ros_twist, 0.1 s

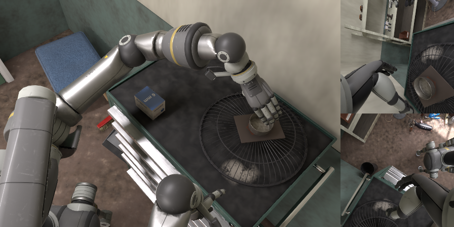R 679 -1 171, 71 50 -50, -41 -29 -86, 52, tips 12 7 104, 20 72 105, 5 72 105, -9 34 56, -18 33 50. L 804 254 208, 45 26 -85, -38 92 9, 81, tips 12 12 102, 18 -89 104, 3 -91 104, -11 -91 101, -23 -89 85. Camera 587 -227 875, -3 55 -83, 100 6 0

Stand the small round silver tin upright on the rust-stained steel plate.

finished: true
